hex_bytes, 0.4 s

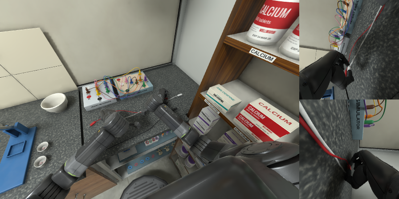R 113 568 519, 69 67 28, -31 -7 95, 1, tips 17 35 105, 19 59 108, 6 44 65, -10 41 58, -21 41 53. L -224 539 314, -50 86 -2, 17 7 -98, 2, tips 18 -34 106, 19 -58 108, 6 -45 63, -11 -43 56, -22 -42 51. Base. Camera 572, 0 74 67, 100 0 0

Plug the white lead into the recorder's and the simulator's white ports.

76579E738800800800FFB7FD80C7FC80080080080080D7EF7FA80B7F27FD8077F47B77FB82E8097E380DFFF800800800800800800800800800800800800800800800800800800
